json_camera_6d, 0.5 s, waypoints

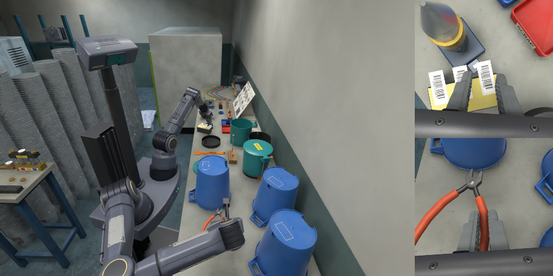R 69 342 805, 0 26 97, 99 -13 4, 11. L 13 -147 1724, 26 59 77, 74 38 -55, 29. Base. Camera 908, 0 -84 -54
{"right": {"position": [0.069, 0.342, 0.805], "rotation": [-0.139, -0.956, 0.258, 0.990, -0.133, 0.040], "gripper": 0.011}, "left": {"position": [0.013, -0.147, 1.724], "rotation": [0.617, -0.710, 0.340, 0.744, 0.384, -0.547], "gripper": 0.029}, "base": [0.000, 0.000, 0.000]}

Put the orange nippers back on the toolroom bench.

{"right": {"position": [0.029, 0.446, 0.861], "rotation": [-0.222, -0.962, 0.158, 0.951, -0.179, 0.252], "gripper": 0.000}, "left": {"position": [-0.042, -0.164, 1.778], "rotation": [0.388, -0.865, 0.317, 0.885, 0.255, -0.389], "gripper": 0.029}, "base": [0.000, 0.000, 0.000]}
